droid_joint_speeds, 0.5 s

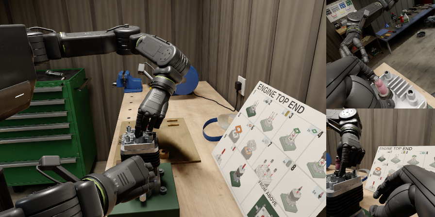R joints 36 55 -48 106 119 -35 -15, 482 -99 175, -18 76 -63, 79 49 36, 11, tips 13 27 105, 18 51 105, 3 51 105, -10 52 102, -23 53 92. L joints 93 34 -100 88 134 -65 -44, 461 42 197, -35 -1 -94, 3 100 -3, 11, tips 15 -22 105, 13 -55 105, 6 -38 52, -9 -35 47, -18 -35 43. Torso joints 810. Base. Camera 625 -479 462, -18 92 -35, 98 18 -4

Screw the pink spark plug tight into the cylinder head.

[-0.01, 0.00, 0.00, 0.00, 0.01, 0.00, -0.01, 0.87, 0.000, 0.000, 0.000, 0.000, 0.000, 0.000, 0.000, 0.000, 0.000, 0.000, 0.000, 0.000, 0.000, 0.000, 0.000, 0.69, 0.24, -0.84, 0.87, -1.19, 1.32, 2.40, 0.80, -0.001, 0.007, 0.001, 0.000, -0.006, 0.000, 0.000, 0.002, 0.009, 0.001, 0.003, 0.007, 0.000, 0.003, 0.005, 0.001, 0.000, 0.000, 0.000]
